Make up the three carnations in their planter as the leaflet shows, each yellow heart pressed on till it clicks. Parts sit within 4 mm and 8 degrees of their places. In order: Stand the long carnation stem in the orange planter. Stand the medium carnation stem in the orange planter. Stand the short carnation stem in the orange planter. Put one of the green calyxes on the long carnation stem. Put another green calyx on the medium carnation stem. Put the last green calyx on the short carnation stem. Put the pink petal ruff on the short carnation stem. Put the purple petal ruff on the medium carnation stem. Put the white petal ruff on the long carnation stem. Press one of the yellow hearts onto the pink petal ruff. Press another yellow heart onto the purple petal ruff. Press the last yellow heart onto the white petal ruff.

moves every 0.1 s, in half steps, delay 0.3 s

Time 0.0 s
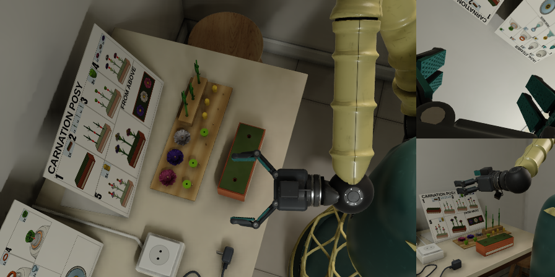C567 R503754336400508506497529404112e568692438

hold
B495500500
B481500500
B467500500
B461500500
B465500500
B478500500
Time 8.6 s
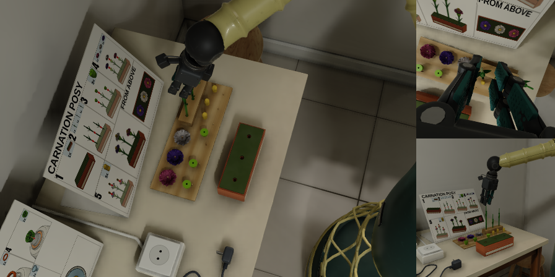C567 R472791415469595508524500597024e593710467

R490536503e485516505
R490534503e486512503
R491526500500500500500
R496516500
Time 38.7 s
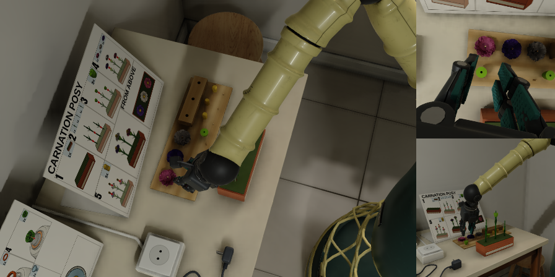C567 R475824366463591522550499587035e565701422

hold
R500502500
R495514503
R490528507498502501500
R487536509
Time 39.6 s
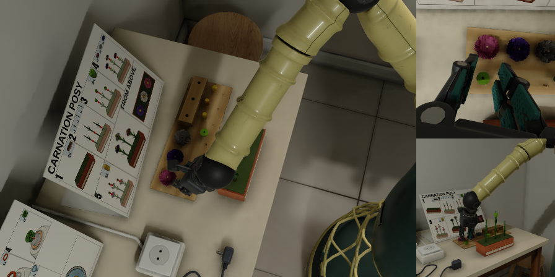C567 R472832367464591521551500586034e560705420

hold
hold
R500500500500500500466
hold
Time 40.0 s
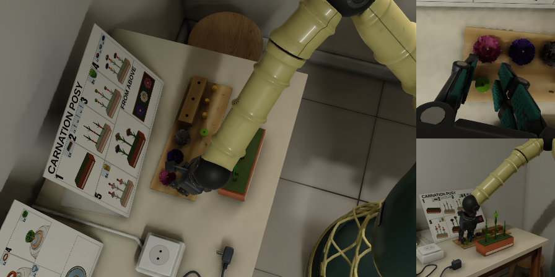C567 R471834368463591521550500586035e558706420

hold
hold
hold
hold
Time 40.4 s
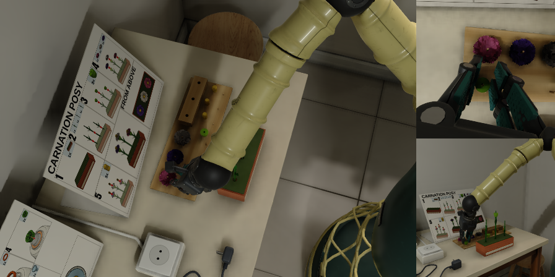C567 R471834368463591521550500586021e558706420

R502480499
R505458497
R517438489500498500500e535476511
R530430480e544470511
R541422475500496500500e552464510
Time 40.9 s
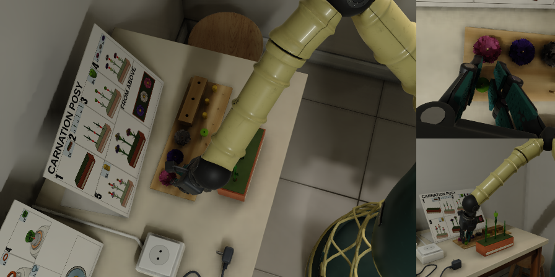C567 R471832368463591521551500586020e561704421

R549416473500494500500e556462510
R553418476502494499500e559464515
R555418481502494499500e561468519
R561420487501494497500e566470525
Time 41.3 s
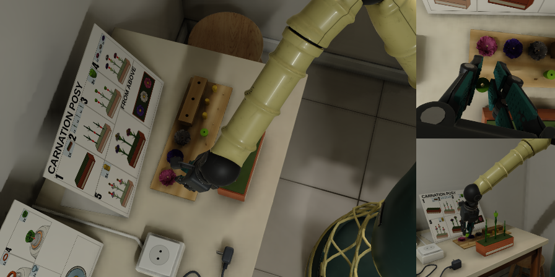C567 R478816363462590520548500588020e572696423

R563422495499496498500e569472530
R563434513499496498500e570480541
R560448530500496500500e570488550
R548470541e557498552
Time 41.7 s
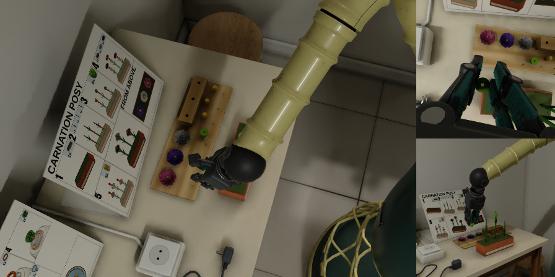C567 R490799360462590519544500590020e586690428

R531488543501498497500
R514498529
hold
R500500500
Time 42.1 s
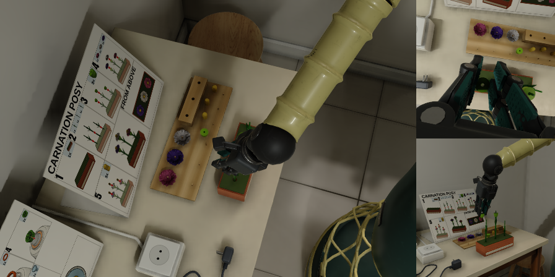C567 R502789366461590518542500591020e599689438

hold
hold
hold
R500500500
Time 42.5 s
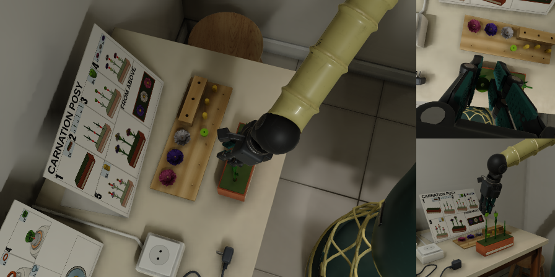C567 R503789369462591518542499591020e599689439

hold
hold
R499508503
R499518503
R498522501
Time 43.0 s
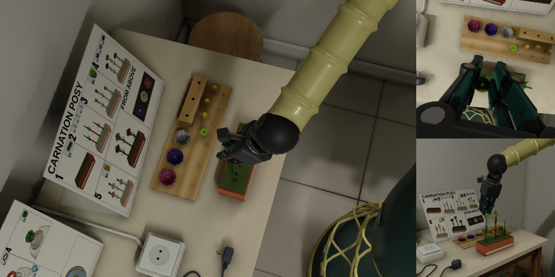C567 R503789369462591518542499591020e599689439

R499522498
R501524493
R502528490e483502493
R501530493e481504494
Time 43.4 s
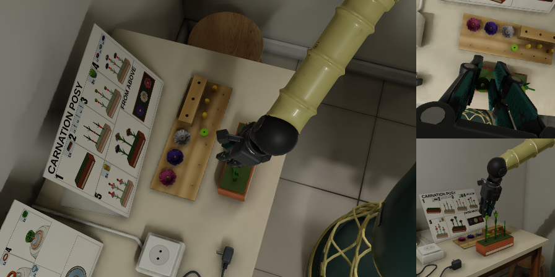C567 R503794369462591518542499591020e598689439

R501528497e486504494
R501522497e491504496
R499514498e495502498
R500506500e497500499
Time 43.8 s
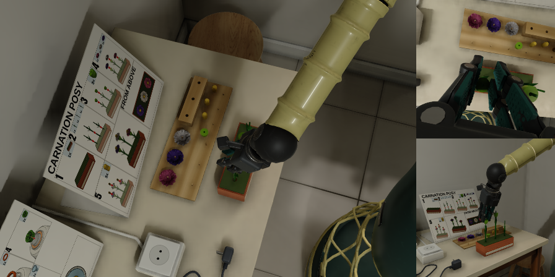C567 R503800368462591518542499591020e594689437

hold
hold
hold
hold
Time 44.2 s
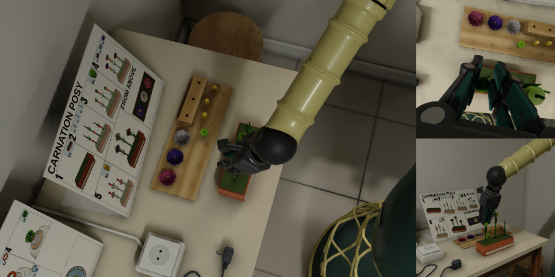C567 R503801368462591518542499591020e594690436

R498500501500500500515
R498500501500500500514
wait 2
R501496497
R498482501500498500500
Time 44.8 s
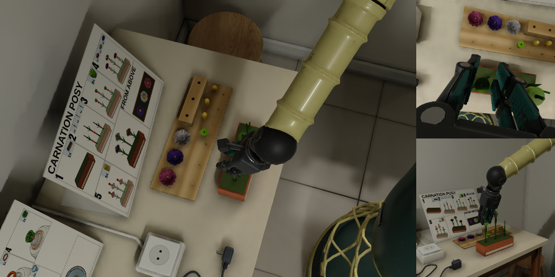C567 R503802368462591518542499591035e594690436

R492468506500494500500
R480478517500486500500e505516536
R466500526500478500500e489530548
R456518533500472500500e482540558
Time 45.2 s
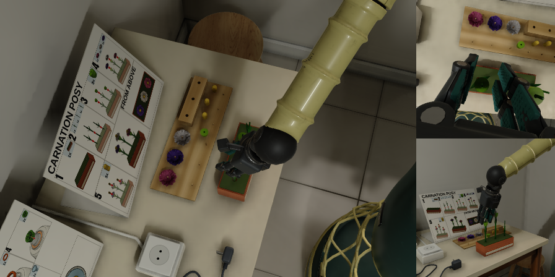C567 R502799368462591518541499591035e595690438

R455526536500466500500e481548564
R463530537500464500500e484552566
R468532534500464500500e488552564
R472532532501464502500e490554564
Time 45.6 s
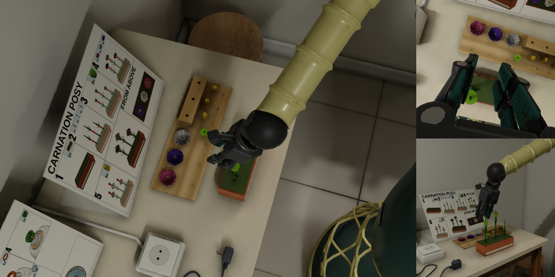C567 R495799374459591511524499597035e592698450

R473532531499462503500
R476532532498464501500
R480532535500464500500
R483532533500464500500
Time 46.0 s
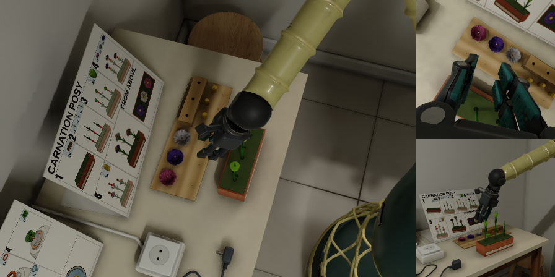C567 R488806381458591499497499600035e589710463

R484532535500464500500e498566559
R487534540500464500500e503570559
R491538545500464500500e508570556
R499538547500464500500e515570555
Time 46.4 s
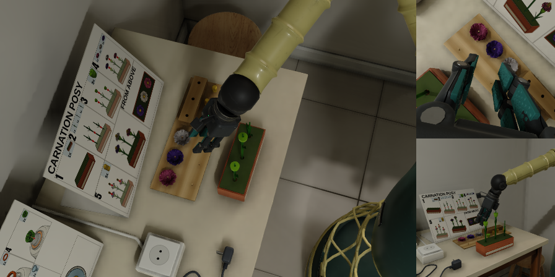C567 R484813389460591487470500595035e589723476

R508536552500464500500
R516532550500470500500
R521524541500478500500
R514512524500488500500
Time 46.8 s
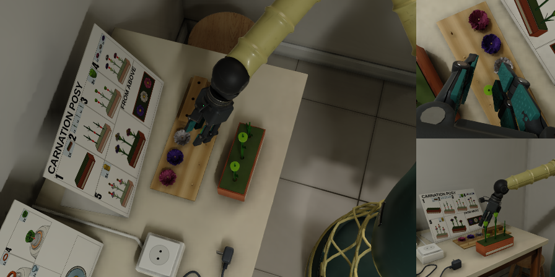C567 R482821398465591477445500584035e592737488

hold
hold
hold
hold
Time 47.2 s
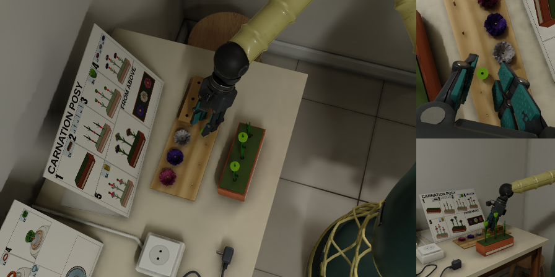C567 R486826406468591472434500575035e596743493

hold
R495514491502500499500
R490530485e473506491
R487538484
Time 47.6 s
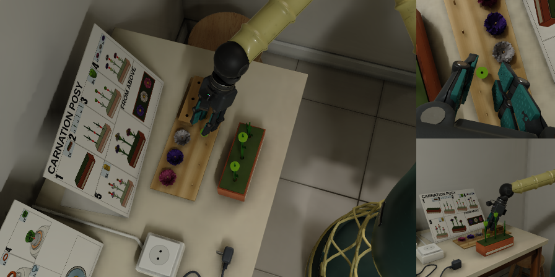C567 R486826406469591472434500575035e596743493

R489536488
R493524490
R495514494
hold
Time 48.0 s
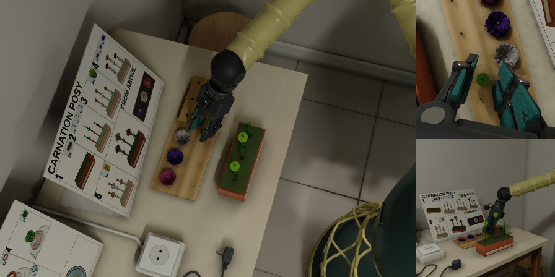C567 R483833403469591473434500575035e591744491

hold
R500498500500500500466
hold
hold
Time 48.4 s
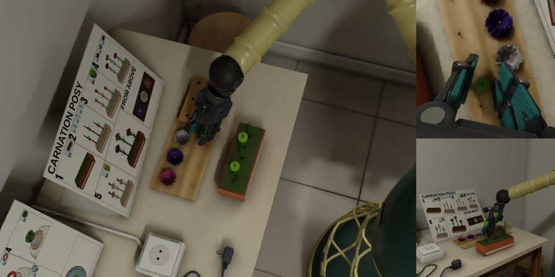C567 R483834403469591473434500575035e589744490

hold
hold
hold
R504474498500504500500
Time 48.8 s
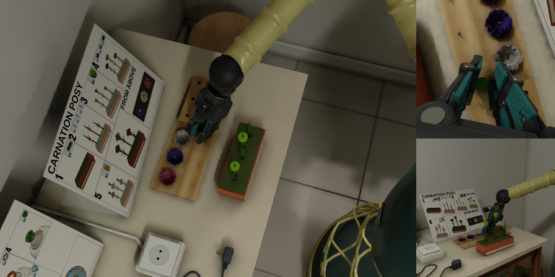C567 R483834403469591473434500575021e589744490

R505448497500510500500e519476497
R516434496500520500500e528462493
R526438494500530500500e531452486
R530446494500536500500e534446483
R530452494500538500500e529446478
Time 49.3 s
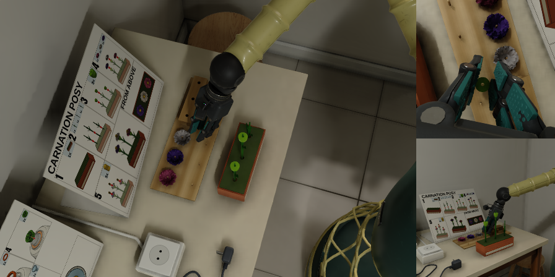C567 R484827402467591474438500579021e593740489

R530456494501538497500
R530460494501536497500
R530460494500536500500
R531462495500536500500e527454473
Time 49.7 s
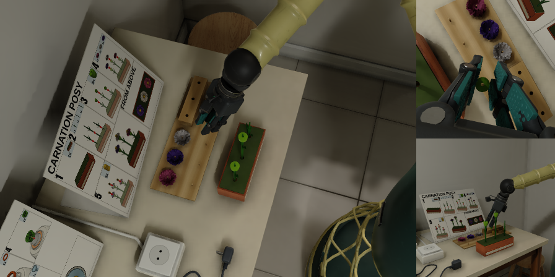C567 R490816401462591484461500592021e600728485

R533462494502536499500e524456472
R535464494501536497500
R537464493500538500500
R539464494500536500500
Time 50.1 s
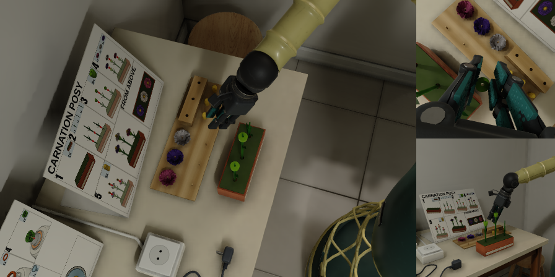C567 R497808401459591495488500599021e606718480

R543464492502534499500
R545466491501532497500e528462472
R541480493499526498500
R529496495500516500500
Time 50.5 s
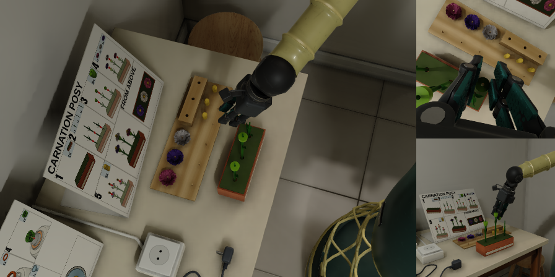C567 R505800399459591506515500599021e613707473

R514504497
R505502497499502498500
hold
R500500500500500500500
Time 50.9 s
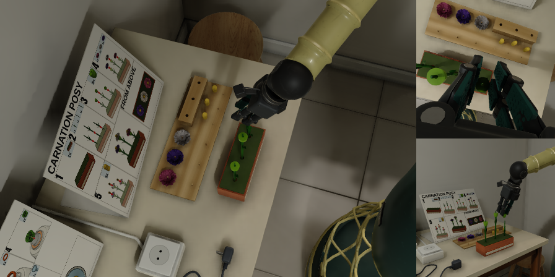C567 R513797398460591513531500595021e616703469

hold
R499500498
R498508501
R496518502
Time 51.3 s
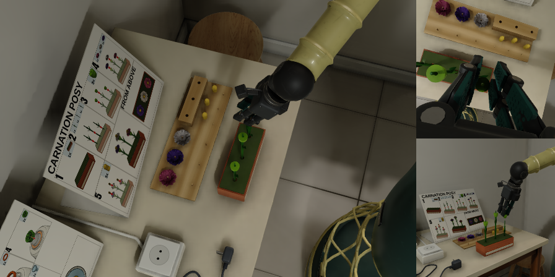C567 R513797398461591513531500595021e616703469

R496522502
R500522500
R502526499e486506503
R502530499e484508504
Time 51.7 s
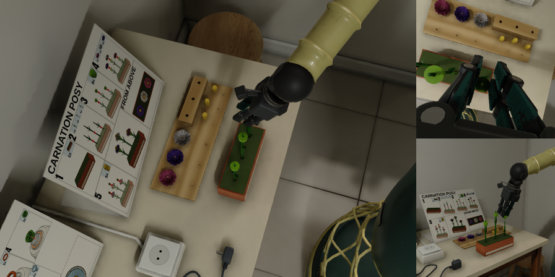C567 R512799398461591513531500595021e615704469

R500530500e485506501
R499526498e486504498
R499520498e488504499
R500514500
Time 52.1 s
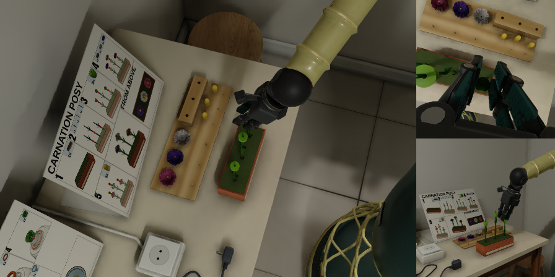C567 R512805398461591513531500595021e612705470

R502508499
hold
hold
hold
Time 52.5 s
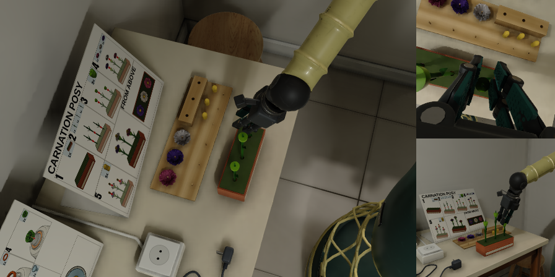C567 R512809398461591513531500595021e610705469

R500502500
R498500501500500500515
R498500501500500500513
hold
hold
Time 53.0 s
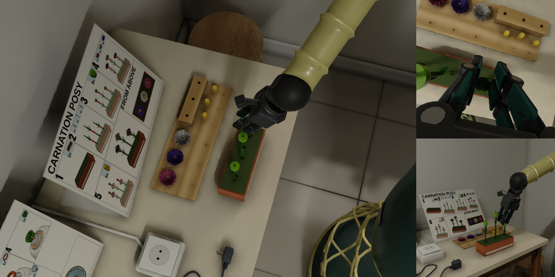C567 R513809398461591513531500595021e611705469

R501496497
R497476499500498500500
R491454500500494500505
R474452502500490500500e506506508
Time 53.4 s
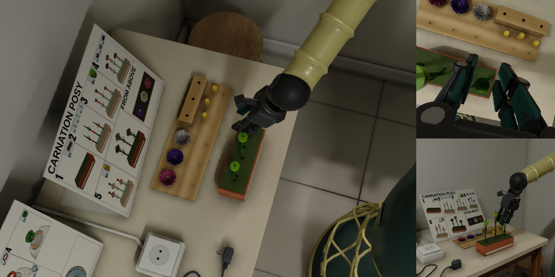C567 R512809398461591513531500595035e611705469

R452466502500486500509e482514509
R423492499500480500500e454520506
R408514491500474500514e433528500
R406532482501468502500e423534499
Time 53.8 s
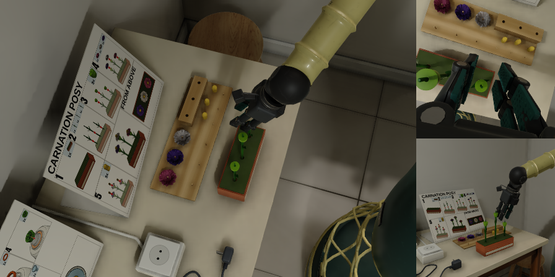C567 R509800398460591511526500597035e611706471

R411544475501466502504e420538498
R416550466501464502500e418542497
R420554457499464503504e416546493
R426554450499464503500e418546488
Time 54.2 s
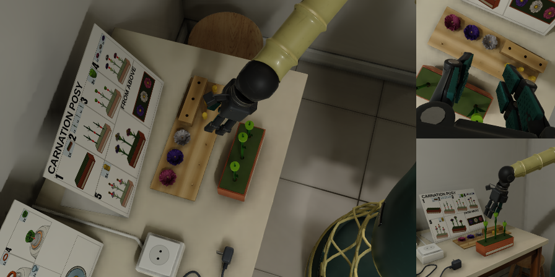C567 R490804396459591503506500600052e595713470

R432554445499466503500e418546483
R436556440499468503500e418544476
R442554435499472503500e422540470
R455544442499480503500e437534469
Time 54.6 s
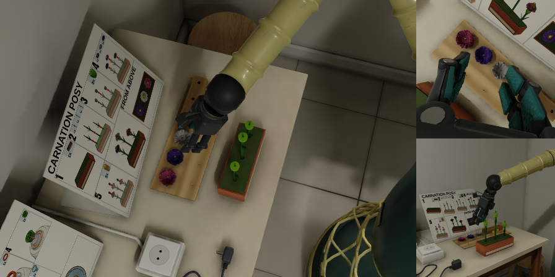C567 R473815387460591492480500598058e577722467

R470532455499488503500e453524474
R485516474499494503500
hold
R501500497
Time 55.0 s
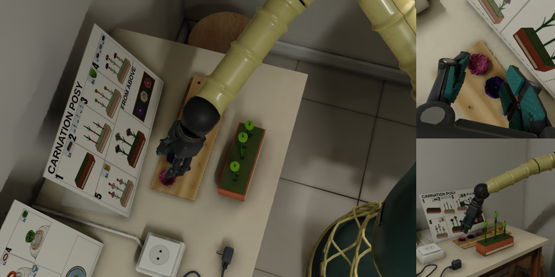C567 R462826375461591485463500593058e564729461

hold
hold
hold
R494514496
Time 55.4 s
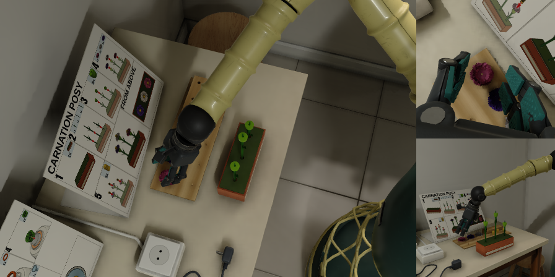C567 R461827373461591484462500592058e562730460

R487528493499498498500
R484536490
R486534494
R491524496e486514494
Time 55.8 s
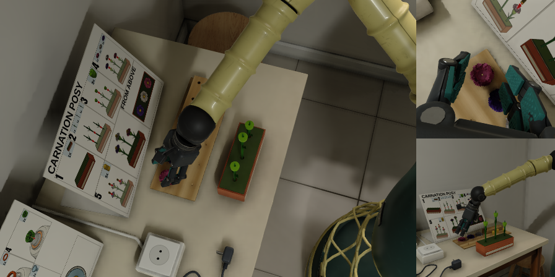C567 R460829372461591484461500592058e560731459

R494514496e492510497
R497506499e495504498
Re497500499
R502500499
